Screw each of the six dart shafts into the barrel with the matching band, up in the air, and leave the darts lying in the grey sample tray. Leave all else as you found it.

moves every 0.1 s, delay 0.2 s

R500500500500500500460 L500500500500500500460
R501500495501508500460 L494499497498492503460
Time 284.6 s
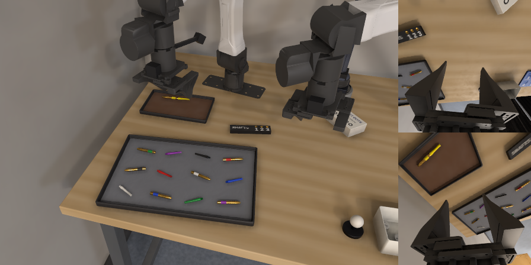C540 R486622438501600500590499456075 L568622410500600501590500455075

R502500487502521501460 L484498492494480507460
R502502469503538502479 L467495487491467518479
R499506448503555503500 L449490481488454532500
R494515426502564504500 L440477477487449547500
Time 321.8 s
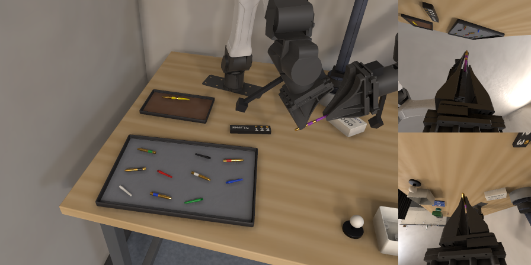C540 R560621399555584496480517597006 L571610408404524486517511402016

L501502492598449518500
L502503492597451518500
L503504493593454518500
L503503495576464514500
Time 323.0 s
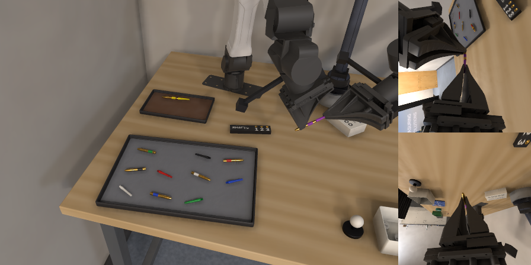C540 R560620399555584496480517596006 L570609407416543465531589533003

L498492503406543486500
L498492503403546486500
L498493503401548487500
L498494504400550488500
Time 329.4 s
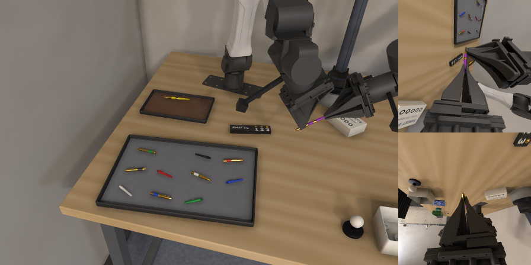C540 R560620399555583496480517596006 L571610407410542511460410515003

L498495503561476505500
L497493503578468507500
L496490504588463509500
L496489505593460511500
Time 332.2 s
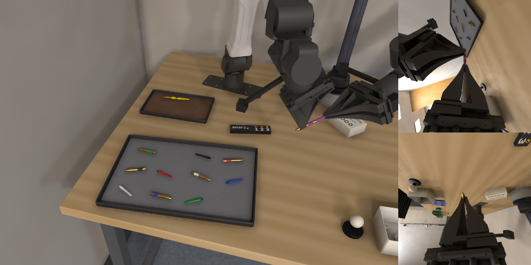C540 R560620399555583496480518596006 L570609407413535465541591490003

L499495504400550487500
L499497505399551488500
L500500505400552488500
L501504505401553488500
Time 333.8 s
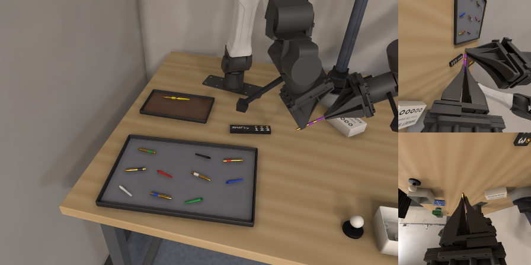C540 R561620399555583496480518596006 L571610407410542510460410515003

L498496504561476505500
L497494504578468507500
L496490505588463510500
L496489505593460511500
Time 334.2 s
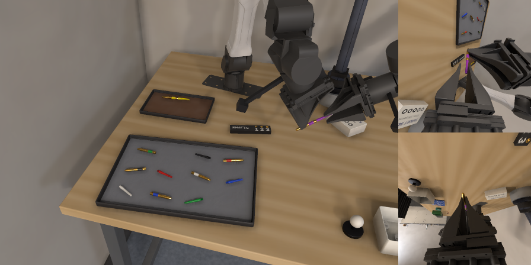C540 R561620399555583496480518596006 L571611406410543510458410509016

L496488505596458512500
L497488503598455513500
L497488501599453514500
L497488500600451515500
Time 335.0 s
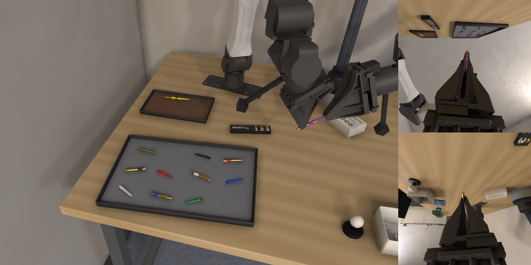C540 R561620399555583496480518596006 L571610407403524491507491401016

L500500493597448518500
L501502492597449519500
L503504492597450519500
L504505493593454518500
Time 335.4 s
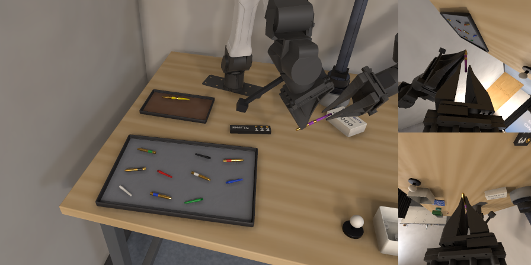C540 R561620399555583496480518596006 L571609407407526474536556426016

L504506496576464514500
L504506499556475509484
L503505500
L502504500518492502500
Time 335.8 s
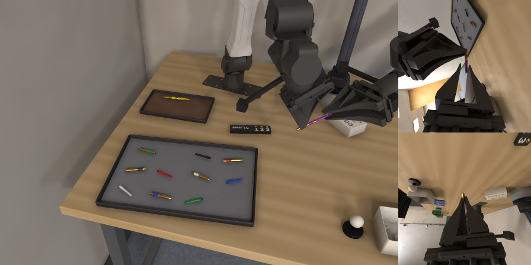C540 R561620399555583496480518596006 L570608407414536464539592501016

L500499499490503499500
L499495499463514494500
L498494500440525490500
L498494502423534487500
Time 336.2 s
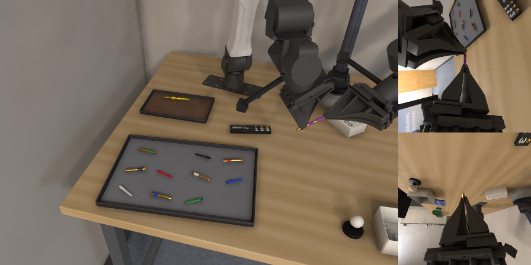C540 R561620399555583496480518596006 L570609406417543465530588538003

L498494503413539485500
L499494503407543485500
L499494503404546485500
L500495503401548486500
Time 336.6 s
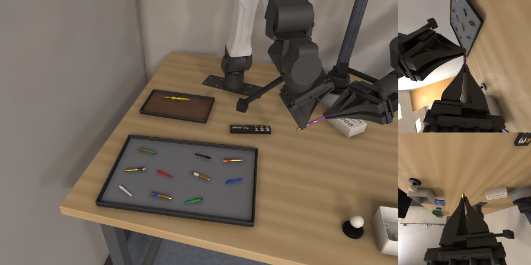C540 R561620399555583496480518596006 L570609407413535464541590489003

L500496504400550487500
L500497505399551488500
L501501505399553488500
L502505505400553488500
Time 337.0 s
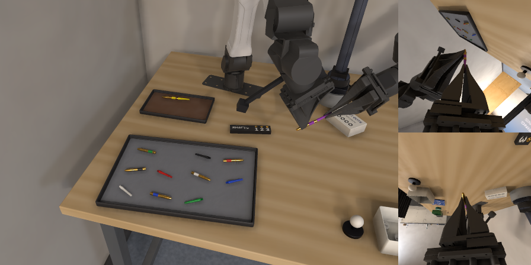C540 R561620399556583496480518596006 L571609407406525475534549420003

L502507505401553489500
L502508505401552490500
L502508505402551491500
L502508505403549491500
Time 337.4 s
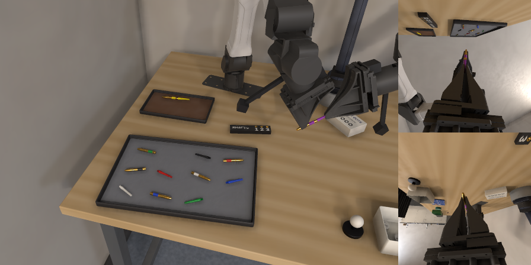C540 R561620399556583496480518596006 L571609407403523495498473404003

L503508503403547491500
L503508501406543491500
L504507499424534492500
L503506499445523493500
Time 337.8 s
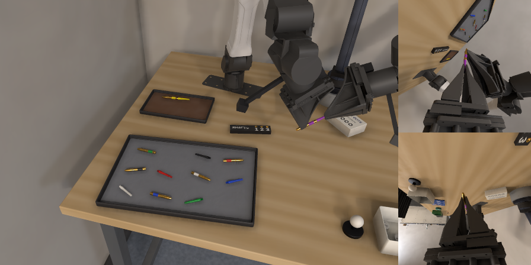C540 R561620399556583496480518596006 L571610407406532510467416457003

L503506499
hold
hold
L501502502516495500513
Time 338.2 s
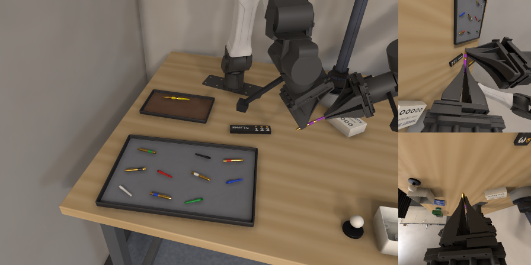C540 R561620399556583496480518596006 L571610407410543510460410519003

L499498504540486503500
L499497505563476505500
L498494505578469507500
L497491505588463509500
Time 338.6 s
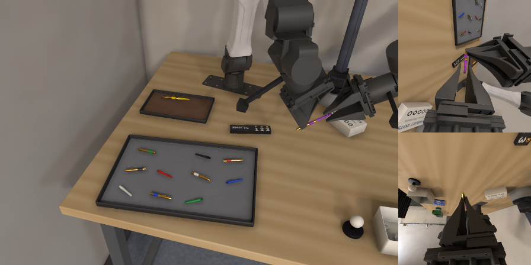C540 R561620399556583496480518596006 L571610406411544510459411521016

L497490505593460510500
L497490504596457511500
L496489503598455512500
L496489502599453513500
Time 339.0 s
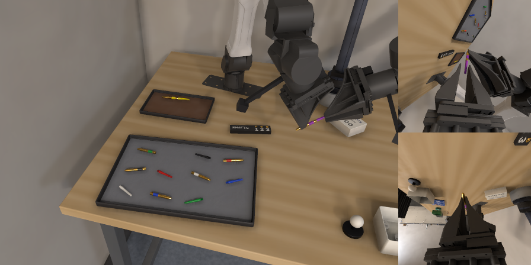C540 R561620399556583496480518596006 L571611407406534509465417457016

L497489500600451515500
L498493499600449515500
L499497497600447514500
L500499495599447515500
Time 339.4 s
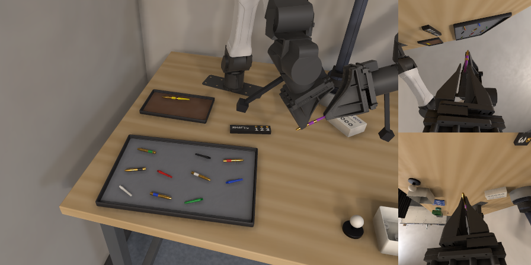C540 R561620399556583496480518596006 L571610408403525496496472404016

L500500494598447517500
L501501493598448517500
L501503492597449518500
L503504492597451518500
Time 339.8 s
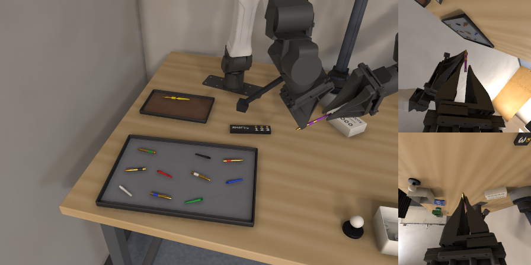C540 R561620399556583496480518596006 L571609407406525476533548419016

L503504493593454518500
L503504496576464514500
L503504499555475510484
L503504499536484506500
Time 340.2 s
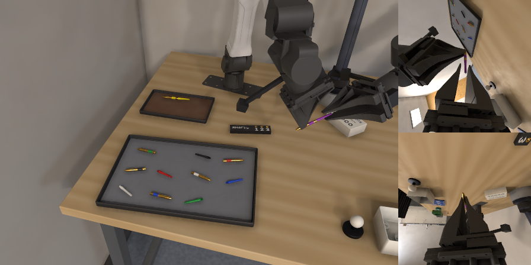C540 R561620399556583496480518596006 L570609407413536465541591491016

L502502499517492503500
L501499499490503498500
L499496499463514494500
L499495500440525490500
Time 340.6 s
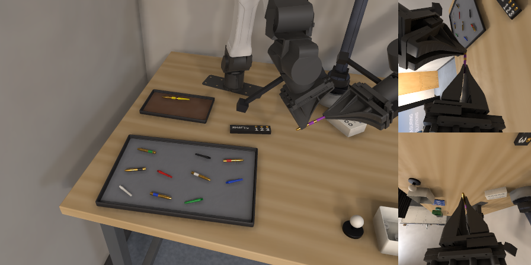C540 R561620399556583496480518596006 L570609406416543465531588535003

L499495501423533487500
L499495502413539486500
L499495503407543485500
L499495503404546486500
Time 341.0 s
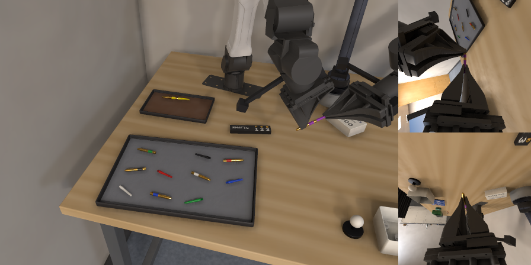C540 R561620399556583496480518596006 L570609407415539464536592515003

L499495504402548486500
L499496504400550487500
L500497505400551488500
L501501505400553488500
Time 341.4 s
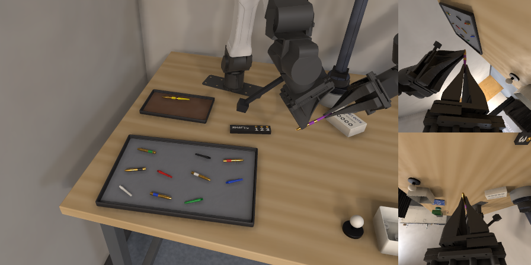C540 R561620399556583496480518596006 L570609407408527471539564434003

L502505505400553488500
L502506505401553489500
L502507505401553490500
L503507505402551491500
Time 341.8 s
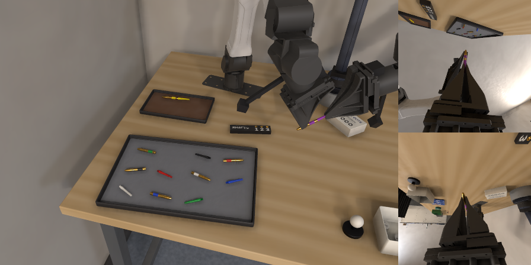C540 R561620399556583496480518596006 L571609407403523490508492401003

L503507505403550492500
L503507504403548491500
L503507503406544491500
L504507501423535492500
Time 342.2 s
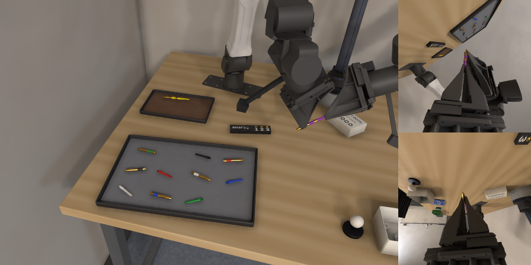C540 R561620399556583496480518596006 L571610407405530507473426439003

L504506500444525493500
hold
hold
L503505500488505496500
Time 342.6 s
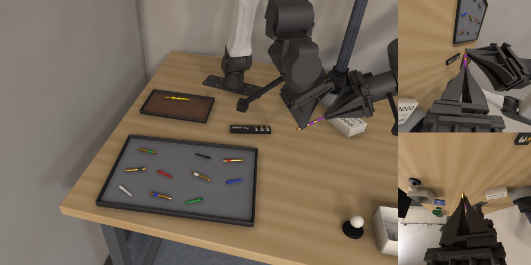C540 R561620399556583496480518596006 L571610407409541511460409509004

hold
L503505501
L503505501497501497523
hold
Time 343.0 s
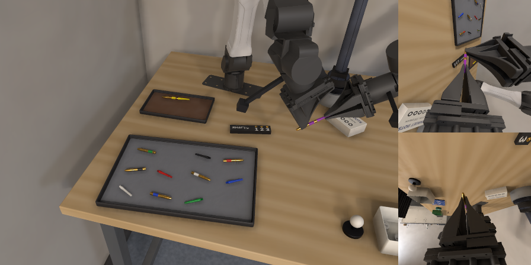C540 R561620399556583496480518596006 L571610406411544510460412526003

L503505500498501497500
hold
R496499501 L502502499
R487508501501499504500 L501499499501500500500
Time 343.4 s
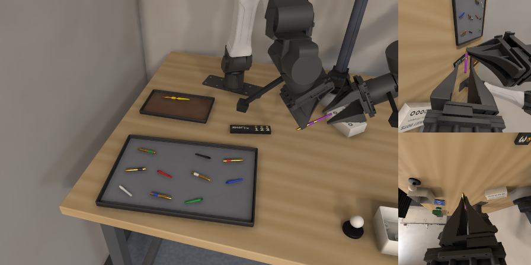C540 R561620399556583496480518596006 L571611407411545510459413528026

R474517499502499507500 L500496499505498502500
R453522492502500513500 L499493500516494504500
R431527485503504519500 L498492501531488505500
R412531483505507526500 L497490502549481507500
R401531482507510531500 L497490503564474508500
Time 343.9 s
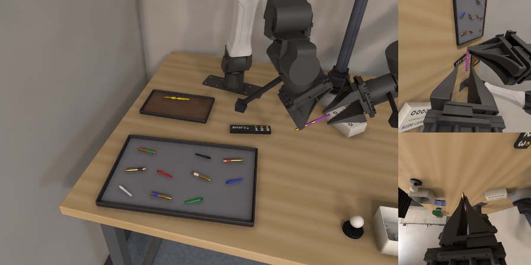C540 R558621398554584495480518596006 L571611406411545510458413526026

R398525482506511533500 L497489502574469509500
R399524483505511533500 L498489501580465510500
R406532486505511530500 L498489499580463511500
R419542490505510525500 L498487496577461512500
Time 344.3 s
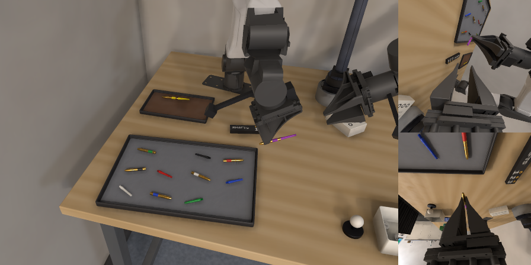C540 R540629395539592496485510598006 L571611406409540510459409494026

R444548492504507516500 L497481491569462514500
R468549494502504508500 L496476486558464515500
R486542500503501503500 L496476487540472513500
R497533506504500500500 L495477489524482511500
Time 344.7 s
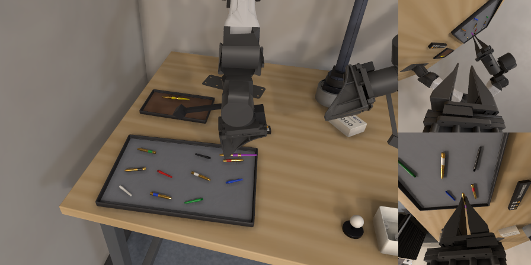C540 R515637392515599499496502600006 L571610406404529503478435427026

R500522506 L495478492512489509500
R500513504502499499513
hold
hold
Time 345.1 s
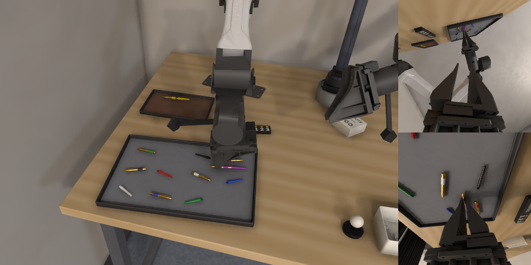C540 R512646392512599501497499600006 L571609404403525491498461408026

hold
hold
hold
R499495503 L498487497509494506500
R497480504502501500500 L499491497520489507500
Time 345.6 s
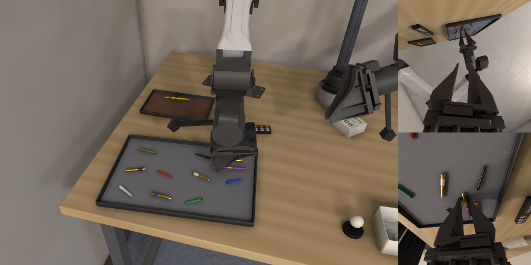C540 R512646392512599501497500600019 L571609404403524490500462407026

R492466507501507503500 L499491497533482510500
R486455510501515507503 L499490497544477512500
R478460516498530513500 L498489496551473515500
R472470525497541517500 L498489496554471516500
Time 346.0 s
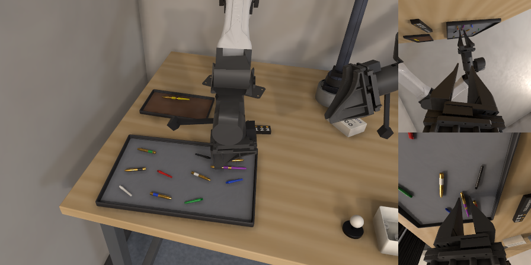C540 R512644393512599503498497600019 L571609404404524487507474404026

R476483528498537516500 L499492497551472514500
R482496528500527511500 L499494498545475512500
R489503523 L498492498532482510500
R493503513500509504500 L498488498519489507500
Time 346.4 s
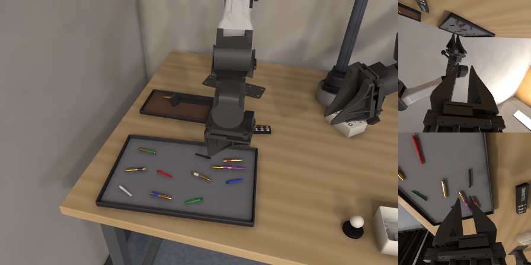C540 R507636397502600499522500598022 L571609404406523476528515405026

L498488498
R495495500497503502500
hold
hold
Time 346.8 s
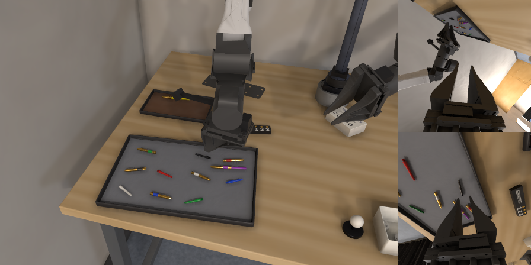C540 R506639402499600503531498595022 L571608403407523471536535413026

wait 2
R497503498498501501500
R498511496498499500500
R497518494
R496524493498499500500
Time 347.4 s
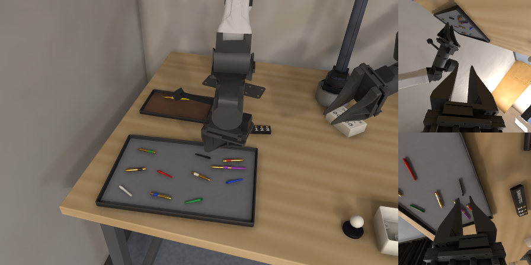C540 R506639401499600502531498595022 L571608403407523471536536414026

R496527495
R496530498500499499500
R496528503
R497523506503499498500
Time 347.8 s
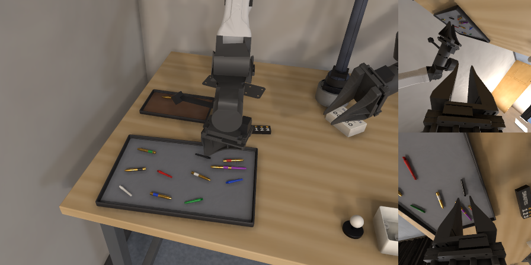C540 R506641400499600500530500595022 L571608403407523471536536414026

R498517506
hold
hold
R499510503502500499478
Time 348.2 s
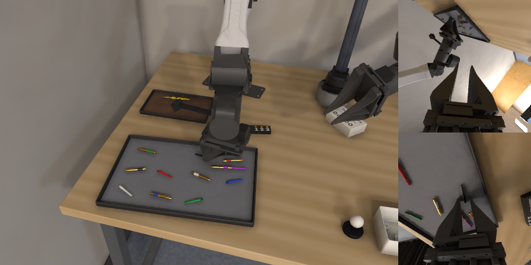C540 R505646401499600500530500595022 L571608403407523471536536414026

hold
hold
hold
hold
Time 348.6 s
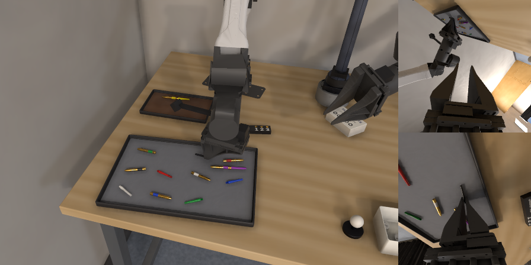C540 R505646401499600501530500595005 L571608403407523471536536414026

hold
R500497504 L501496498512493504510
R502484506502502499500 L502500497525486506500
R507471509502511498500 L503501496541478510500
R515459512501523496500 L503501496555471514500
R528455510498545493500 L503501495564466517500
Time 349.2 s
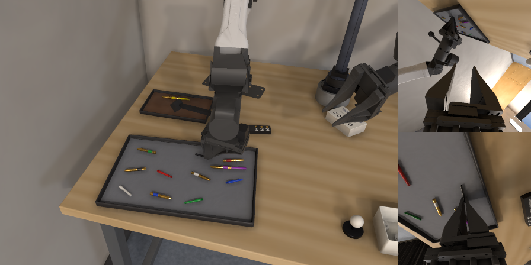C540 R505646401499600501530499595005 L571607403408523469538543418036

R540456508495565491500 L503501494569464519500
R551463507495577488500 L503500494571464520500
R559472506497582486500 L503500494569465520500
R563477504501582484500 L504503495564468519500
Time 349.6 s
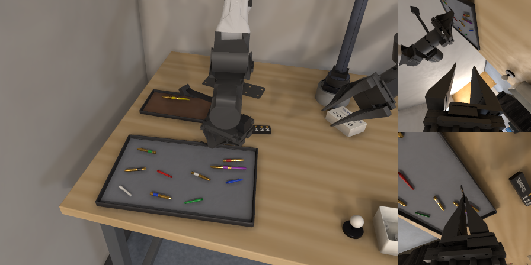C540 R509638403503600500555498583005 L571608403413529461546578457036

R564478501503582483500 L505507495555472516500
R565476496505581483500 L505507497540480511500
R566474492507580483500 L505509499524488505500
R566471489509579482500
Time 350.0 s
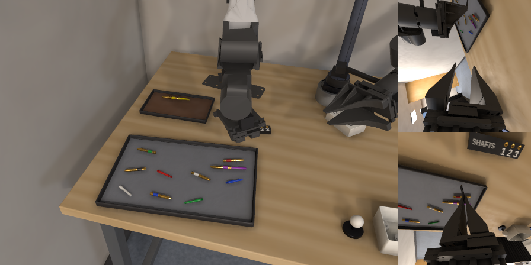C540 R523634405512599496594490534005 L571607403417537458536593512036

R566469485512579482500
R564468482514578481500
R563466480517578481500
R561465478519577481500
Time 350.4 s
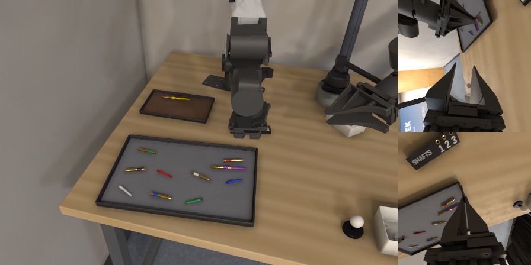C540 R537630404520598493594478473005 L571608403418539458530591527036

R560465478520574481500
R557465481520567483500
R554466485517557485500
R546470492511538489500 L504508499
